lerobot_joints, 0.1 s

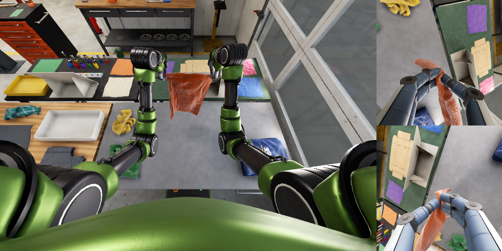R joints -7 31 111 10 -86 164, 675 -133 1332, 31 0 -95, -86 -42 -28, 1, tips 0 -8 146, 12 10 146, -12 10 146. L joints -8 29 112 8 -84 166, 674 132 1321, 31 0 -95, 88 -39 29, 0, tips 0 9 145, 12 -5 147, -12 -6 146. Torso joints 840. Base. Head 0 62. Camera 100 0 1827, 47 0 -88, 0 -100 0
{"right_j1.pos": -7.3, "right_j2.pos": 30.7, "right_j3.pos": 111.4, "right_j4.pos": 9.7, "right_j5.pos": -86.0, "right_j6.pos": 163.7, "right_grip.pos": 1, "right_thumb_x.pos": 0.0, "right_thumb_y.pos": -7.9, "right_thumb_z.pos": 145.9, "right_index_x.pos": 11.5, "right_index_y.pos": 9.9, "right_index_z.pos": 146.4, "right_middle_x.pos": -11.5, "right_middle_y.pos": 10.0, "right_middle_z.pos": 146.5, "left_j1.pos": -7.5, "left_j2.pos": 29.1, "left_j3.pos": 111.6, "left_j4.pos": 8.4, "left_j5.pos": -83.9, "left_j6.pos": 165.5, "left_grip.pos": 0, "left_thumb_x.pos": 0.0, "left_thumb_y.pos": 9.4, "left_thumb_z.pos": 144.5, "left_index_x.pos": 11.5, "left_index_y.pos": -5.4, "left_index_z.pos": 146.6, "left_middle_x.pos": -11.5, "left_middle_y.pos": -5.7, "left_middle_z.pos": 146.5, "t1.pos": 840.4, "forward.pos": 0.0, "left.pos": 0.0, "turn_left.pos": 0.0, "pan.pos": 0.0, "tilt.pos": 62.0}

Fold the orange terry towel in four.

{"right_j1.pos": -7.2, "right_j2.pos": 30.7, "right_j3.pos": 111.5, "right_j4.pos": 9.7, "right_j5.pos": -86.1, "right_j6.pos": 163.7, "right_grip.pos": 0, "right_thumb_x.pos": 0.0, "right_thumb_y.pos": 19.5, "right_thumb_z.pos": 130.3, "right_index_x.pos": 11.5, "right_index_y.pos": -9.6, "right_index_z.pos": 137.1, "right_middle_x.pos": -11.5, "right_middle_y.pos": -10.9, "right_middle_z.pos": 136.9, "left_j1.pos": -7.0, "left_j2.pos": 28.7, "left_j3.pos": 111.5, "left_j4.pos": 8.1, "left_j5.pos": -83.5, "left_j6.pos": 165.8, "left_grip.pos": 0, "left_thumb_x.pos": 0.0, "left_thumb_y.pos": -14.9, "left_thumb_z.pos": 130.8, "left_index_x.pos": 11.5, "left_index_y.pos": 14.2, "left_index_z.pos": 136.2, "left_middle_x.pos": -11.5, "left_middle_y.pos": 14.2, "left_middle_z.pos": 136.3, "t1.pos": 840.4, "forward.pos": 0.0, "left.pos": 0.1, "turn_left.pos": 0.0, "pan.pos": 0.1, "tilt.pos": 62.0}
